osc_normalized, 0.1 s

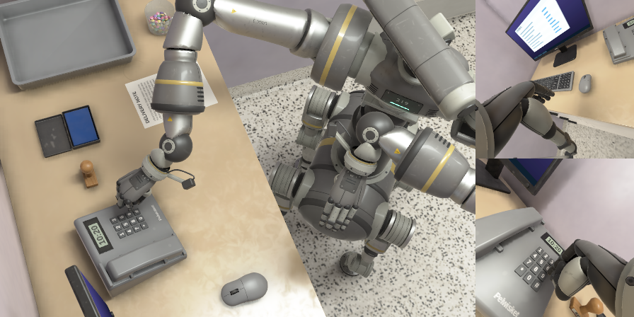R 632 -473 76, 20 -12 -97, 85 -47 23, 0, tips 17 37 67, 15 40 105, 5 36 62, -9 33 56, -19 32 50. L 496 -55 246, 0 0 -100, -100 0 0, 81, tips 13 10 103, 18 -89 104, 3 -90 105, -11 -90 102, -24 -88 86. Camera 1097 -117 1500, -43 -12 -89, -41 91 8

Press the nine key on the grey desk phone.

[0.011, -0.008, -0.044, 0.000, 0.000, 0.000, 1.00, 0.000, 0.000, 0.000, 0.000, 0.000, 0.000, 0.000, 0.000, 0.000, 0.000, 0.000, 0.000, 0.000, 0.000, 0.000, 0.000, 0.000, 0.000, 0.000, 0.000, 0.000, -1.00, 0.000, 0.000, 0.000, 0.000, 0.000, 0.000, 0.000, 0.000, 0.000, 0.000, 0.000, 0.000, 0.000, 0.000, 0.000]
